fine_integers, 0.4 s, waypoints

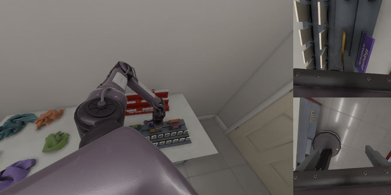R 398 -320 444, 0 0 -100, 0 -100 0, 110. L 357 327 90, 0 0 -100, 40 91 0, 3. Base. Head 57 46. Camera 99 67 840, 37 58 -73, 84 -55 0
39829,-32041,44380,-31403,-7,29,11000,35718,32678,8997,-6487,-30695,24,299,0,0,0,9938,8106

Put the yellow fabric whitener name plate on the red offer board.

39858,-32046,44371,-31396,-15,12,11000,36087,33881,14706,-6552,-30689,24,0,-5,1,-3,9923,8107
